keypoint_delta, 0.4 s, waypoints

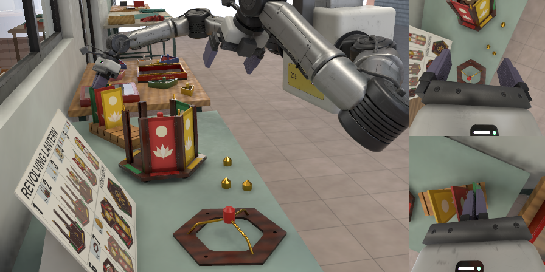R -396 381 1583, -43 82 -38, -66 0 76, 3. L 49 197 1021, -38 81 44, 91 24 34, 94. Base. Camera 548, -1 35 94, 100 3 0

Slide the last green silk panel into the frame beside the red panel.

R500476500497500504503500497 B500500500
